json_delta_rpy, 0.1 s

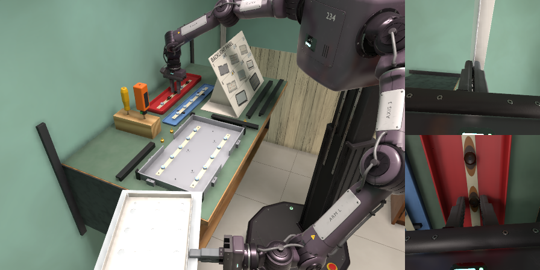R 462 -625 20, 0 0 -100, 73 -68 0, 24. L 626 333 69, 94 -33 0, 0 0 100, 1. Base. Camera 723 747 755, -23 -77 -59, -96 29 -1

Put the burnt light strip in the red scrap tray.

{"right": {"position": {"x": 0.1, "y": 0.1, "z": 9.5}}, "left": {"grip": 0.00}}
